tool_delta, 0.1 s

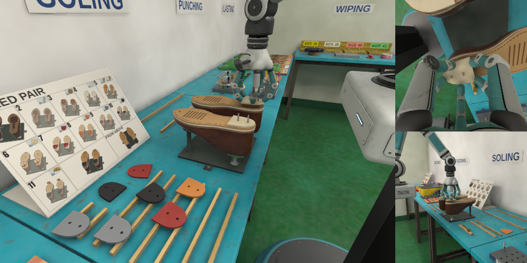R 175 233 669, 1 100 1, 9 -1 100, 52, tips 0 -31 146, 36 -11 146, 23 29 146, -20 27 146, -39 -13 146. Base. Camera 1209, 0 48 88, 100 1 0

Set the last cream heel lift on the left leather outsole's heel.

R500500511500500500485t500502499i497500500m497497499r501498499l504501498 B500500500
